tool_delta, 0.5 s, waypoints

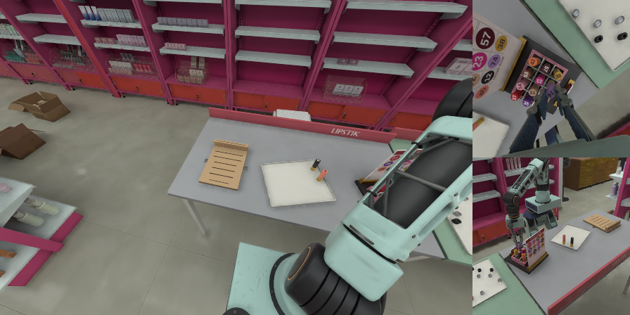R 690 542 262, 1 100 0, 75 -1 -67, 19. Base. Camera 672, 0 77 64, 100 0 0

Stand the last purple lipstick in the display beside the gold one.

R499500539500500500511
